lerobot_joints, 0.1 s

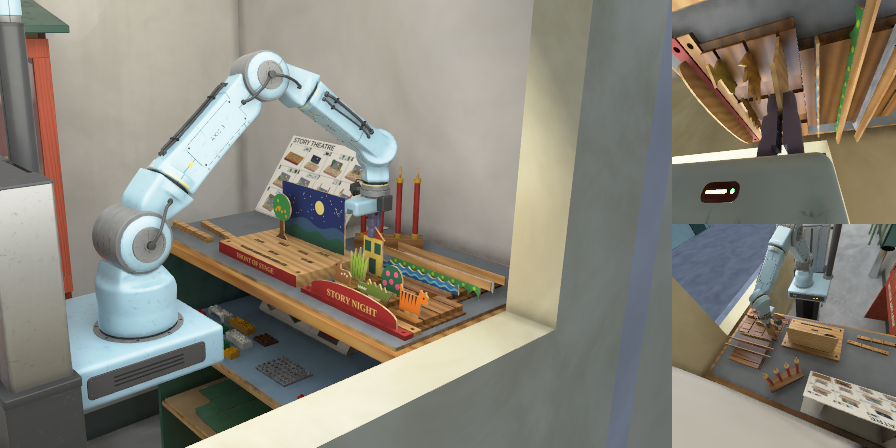R joints -3 42 -15 88 -4 61 59, 628 -65 136, 1 0 -100, 100 -2 1, 3. Torso joints 586. Camera -467 -1150 603, 64 71 -28, 75 -67 1
{"j1.pos": -3.2, "j2.pos": 41.5, "j3.pos": -15.3, "j4.pos": 88.0, "j5.pos": -3.7, "j6.pos": 60.7, "j7.pos": 58.6, "grip.pos": 4, "t1.pos": 585.9}

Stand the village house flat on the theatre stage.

{"j1.pos": -3.3, "j2.pos": 40.7, "j3.pos": -15.5, "j4.pos": 87.6, "j5.pos": -4.3, "j6.pos": 62.1, "j7.pos": 58.3, "grip.pos": 0, "t1.pos": 586.0}
